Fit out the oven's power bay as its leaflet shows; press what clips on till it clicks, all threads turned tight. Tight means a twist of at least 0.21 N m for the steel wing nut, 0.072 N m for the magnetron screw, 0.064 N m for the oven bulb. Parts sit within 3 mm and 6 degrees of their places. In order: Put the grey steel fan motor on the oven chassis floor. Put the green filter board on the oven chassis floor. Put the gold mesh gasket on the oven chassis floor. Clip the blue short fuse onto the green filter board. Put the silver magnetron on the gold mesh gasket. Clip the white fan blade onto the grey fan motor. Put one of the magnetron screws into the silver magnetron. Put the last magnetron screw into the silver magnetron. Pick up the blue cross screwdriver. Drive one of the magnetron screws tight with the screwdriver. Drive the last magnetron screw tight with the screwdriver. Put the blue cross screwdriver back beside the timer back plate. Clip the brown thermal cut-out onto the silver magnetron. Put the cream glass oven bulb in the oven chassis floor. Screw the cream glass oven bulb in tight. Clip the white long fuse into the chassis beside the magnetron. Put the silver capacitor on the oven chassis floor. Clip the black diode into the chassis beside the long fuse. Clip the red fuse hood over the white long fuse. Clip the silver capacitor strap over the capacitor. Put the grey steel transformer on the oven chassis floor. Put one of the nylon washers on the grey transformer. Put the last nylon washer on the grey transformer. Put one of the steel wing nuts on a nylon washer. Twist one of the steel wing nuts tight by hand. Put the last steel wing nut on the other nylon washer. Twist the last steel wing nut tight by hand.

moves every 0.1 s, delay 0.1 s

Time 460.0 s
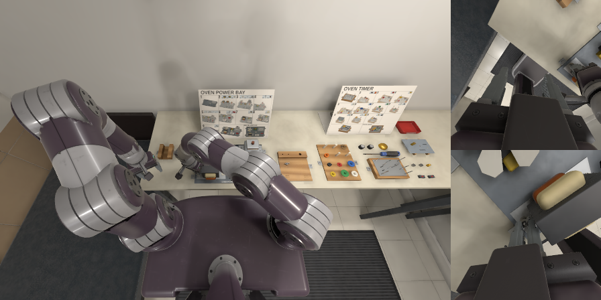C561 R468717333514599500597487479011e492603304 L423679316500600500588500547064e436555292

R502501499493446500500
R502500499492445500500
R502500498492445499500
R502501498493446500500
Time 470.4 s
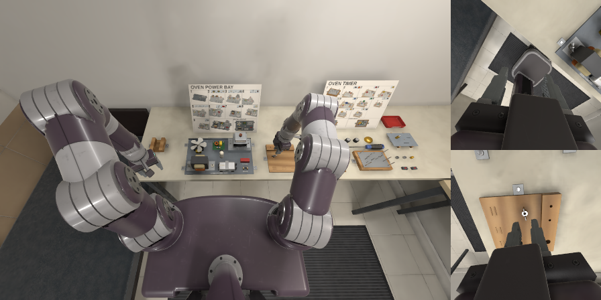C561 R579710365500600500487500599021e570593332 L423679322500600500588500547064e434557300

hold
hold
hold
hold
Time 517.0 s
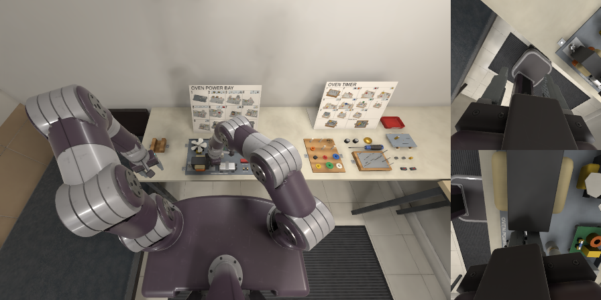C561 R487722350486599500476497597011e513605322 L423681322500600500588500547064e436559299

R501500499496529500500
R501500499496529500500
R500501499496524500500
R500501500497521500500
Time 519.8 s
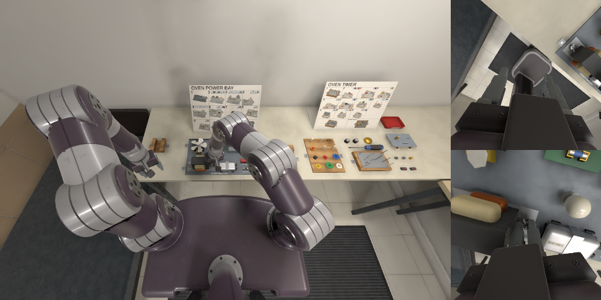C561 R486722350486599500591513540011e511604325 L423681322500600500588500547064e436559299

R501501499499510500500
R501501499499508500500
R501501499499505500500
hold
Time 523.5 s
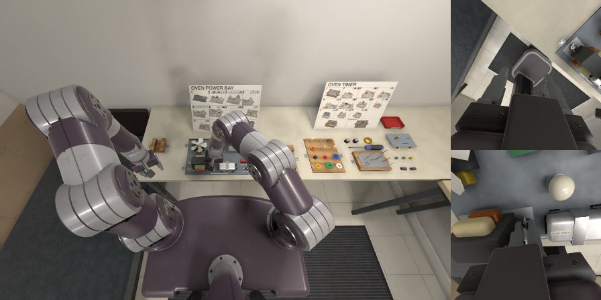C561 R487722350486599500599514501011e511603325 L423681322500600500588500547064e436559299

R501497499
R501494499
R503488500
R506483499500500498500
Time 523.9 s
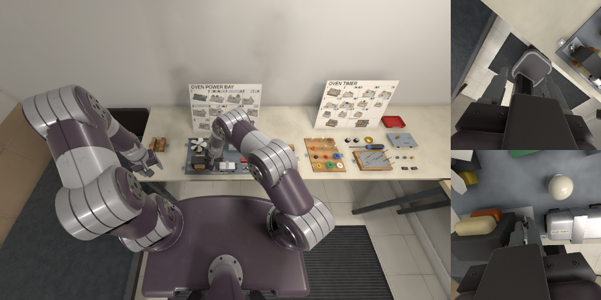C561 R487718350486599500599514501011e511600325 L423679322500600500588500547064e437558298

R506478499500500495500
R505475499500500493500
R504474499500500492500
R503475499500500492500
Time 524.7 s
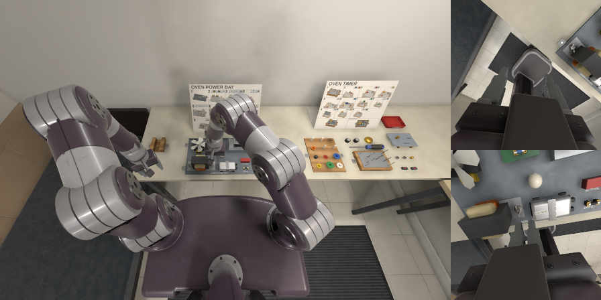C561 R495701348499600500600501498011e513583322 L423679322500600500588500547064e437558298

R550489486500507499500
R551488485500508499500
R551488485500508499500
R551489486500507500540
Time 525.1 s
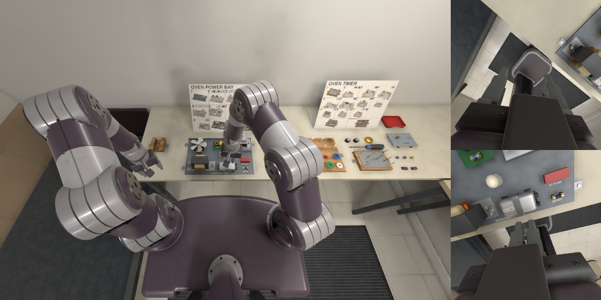C561 R515696343499600500599501488011e524574322 L423679322500600500588500547064e436558298

R552489486499507500540
R552489485499508499540
R552489485500508499523
R552489485500507499500
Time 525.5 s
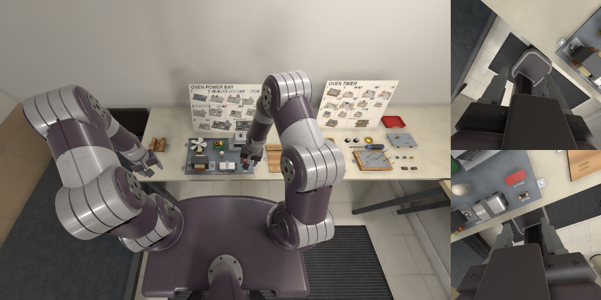C561 R536690337499600500597501477056e540567321 L423679322500600500588500547064e436558298

R552489485500507499500
R552489485499507499500
R552489485499508499500
R552489485500508499500
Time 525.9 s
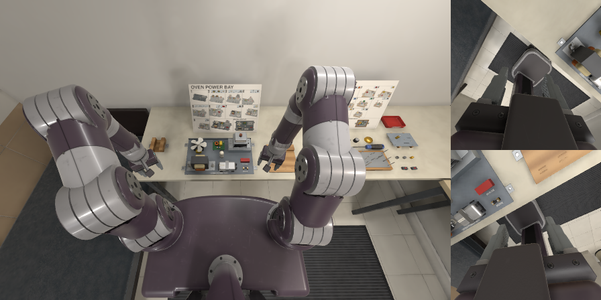C561 R558685331499600500594501467070e557561317 L423679322500600500588500547064e436558298

R549490486500507499500
R545490487500506500500
R537492489500505499500
R527495492499504499500
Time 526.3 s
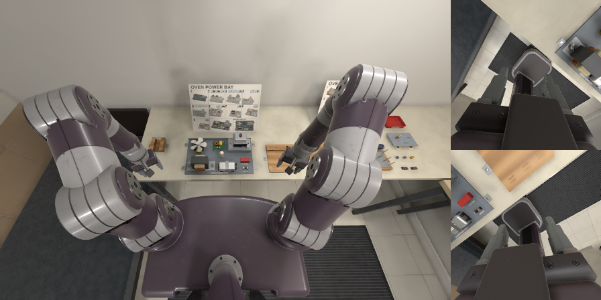C561 R578680325499600501590501457070e572556309 L423679322500600500588500547064e436559298

R516498495
hold
hold
hold
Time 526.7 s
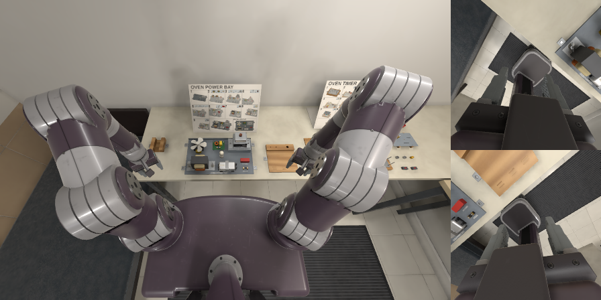C561 R585678323499600500589501454070e576556306 L423679322500600500588500547064e436559298

hold
hold
hold
R499501499
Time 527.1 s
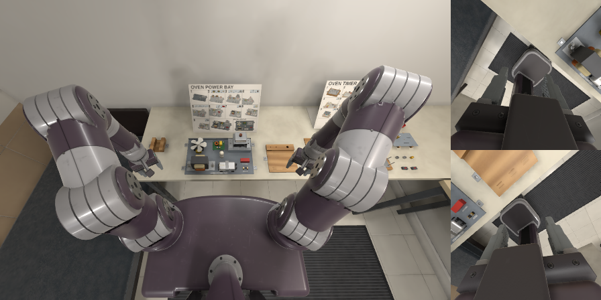C561 R586678323500600500589500454070e576556306 L423679322500600500588500547064e436559298

hold
hold
hold
hold
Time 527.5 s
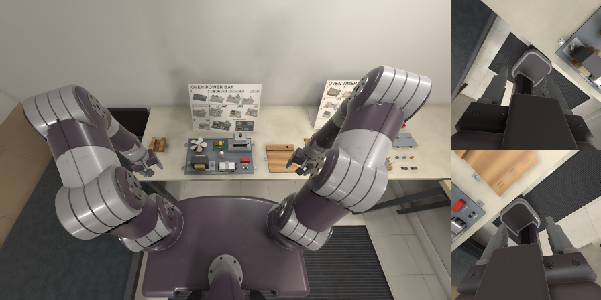C561 R585678323500600500589500454070e576556306 L423679322500600500588500547064e436559298

hold
hold
hold
hold
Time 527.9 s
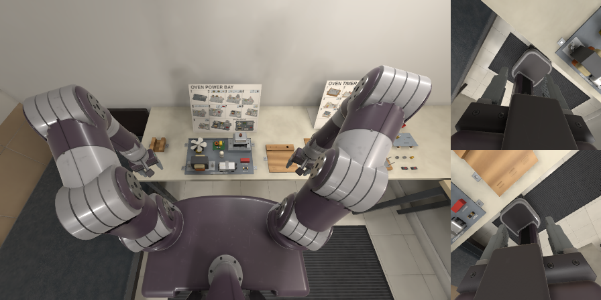C561 R585678323500600500589500454070e576556306 L423679322500600500588500547064e436559298

hold
hold
hold
hold
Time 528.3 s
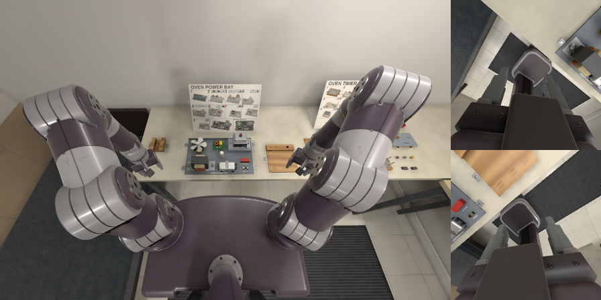C561 R585678323500600500589500454070e576556306 L423679322500600500588500547064e436559298

done
